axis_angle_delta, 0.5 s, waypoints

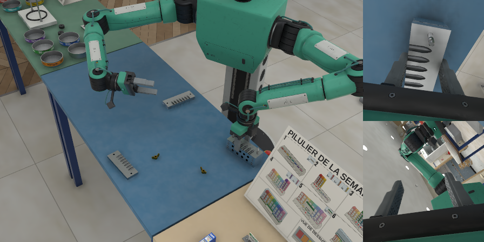R 546 -126 230, -29 96 -1, -46 -15 -88, 66. L 471 225 49, 0 0 -100, -96 28 0, 48. Camera 1559 564 1187, -64 -36 -68, -50 87 1

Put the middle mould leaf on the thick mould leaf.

right position: 0.0 0.0 0.0; rotation: 0.91 0.19 0.37 0.1
left position: 0.0 0.0 0.0; rotation: 0.12 0.99 -0.03 0.1; gripper: 6.4
